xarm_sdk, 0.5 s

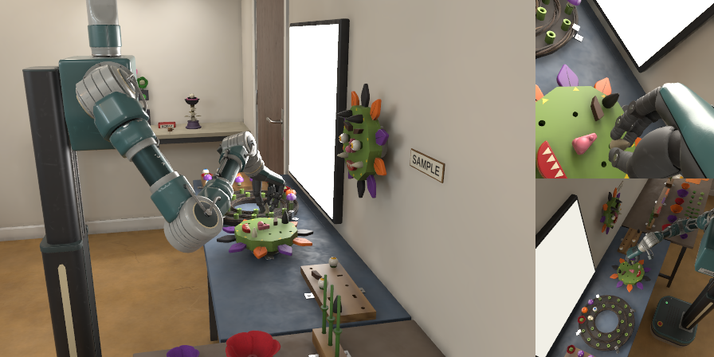R 450 29 146, 0 0 -100, 87 49 0, 7, tips 16 35 124, 24 56 125, 6 57 126, -10 41 58, -21 40 52. Base. Camera 197 -1295 626, 18 94 -28, 98 -19 -1
arm.set_servo_cartesian([450.5, 28.9, 146.4, -179.8, 0.1, 119.6])
arm.set_gripper_position(59)
arm.move_thumb(15.9, 34.8, 124.3)
arm.move_index(24.1, 56.0, 124.6)
arm.move_middle(5.6, 56.9, 125.6)
arm.move_ring(-9.8, 40.7, 57.5)
arm.move_little(-21.5, 40.5, 52.2)
base.move(0.0, 0.0, 0.0)

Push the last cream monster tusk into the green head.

arm.set_servo_cartesian([408.4, 102.5, 105.3, -179.6, 0.0, 119.7])
arm.set_gripper_position(0)
arm.move_thumb(16.3, 48.3, 120.0)
arm.move_index(22.8, 50.3, 123.1)
arm.move_middle(5.4, 49.2, 121.8)
arm.move_ring(-10.2, 42.6, 55.9)
arm.move_little(-21.5, 41.5, 51.0)
